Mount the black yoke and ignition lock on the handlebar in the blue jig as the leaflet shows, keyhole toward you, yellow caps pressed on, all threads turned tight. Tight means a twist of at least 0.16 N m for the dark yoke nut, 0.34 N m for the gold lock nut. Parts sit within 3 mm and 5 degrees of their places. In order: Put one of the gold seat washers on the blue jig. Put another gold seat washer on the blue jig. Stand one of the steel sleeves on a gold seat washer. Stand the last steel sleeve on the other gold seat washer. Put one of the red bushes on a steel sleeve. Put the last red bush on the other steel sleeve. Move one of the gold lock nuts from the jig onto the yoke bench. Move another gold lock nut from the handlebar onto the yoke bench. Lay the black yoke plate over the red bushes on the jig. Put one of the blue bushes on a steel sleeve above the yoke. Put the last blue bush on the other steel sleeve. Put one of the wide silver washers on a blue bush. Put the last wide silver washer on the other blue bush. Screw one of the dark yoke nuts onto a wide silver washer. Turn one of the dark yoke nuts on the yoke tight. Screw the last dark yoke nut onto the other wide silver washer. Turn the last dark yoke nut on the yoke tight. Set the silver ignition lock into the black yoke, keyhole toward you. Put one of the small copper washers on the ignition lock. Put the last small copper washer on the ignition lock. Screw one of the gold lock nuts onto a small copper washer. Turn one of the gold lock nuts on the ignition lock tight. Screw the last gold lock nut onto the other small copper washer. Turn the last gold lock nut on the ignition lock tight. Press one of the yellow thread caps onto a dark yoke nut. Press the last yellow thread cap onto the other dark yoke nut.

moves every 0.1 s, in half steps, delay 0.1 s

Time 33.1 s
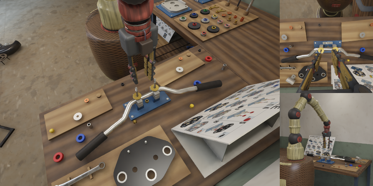C554 R495596336501600500588499548040e471462415

R398530454
R400534455500502502500
R402538455499502504500
R404540454
R404542456498502501500
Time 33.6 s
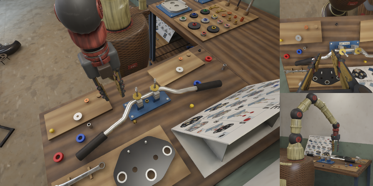C554 R470604324501600501588499547040e464467403

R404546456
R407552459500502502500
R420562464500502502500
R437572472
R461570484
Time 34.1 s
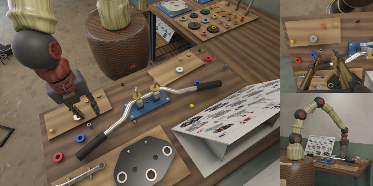C554 R446617313501600501589498545040e454476388

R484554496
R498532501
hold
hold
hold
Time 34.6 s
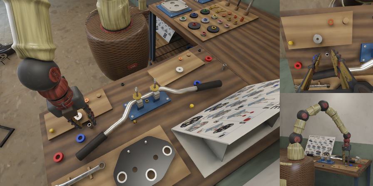C554 R441629310500600501589499545040e451483381

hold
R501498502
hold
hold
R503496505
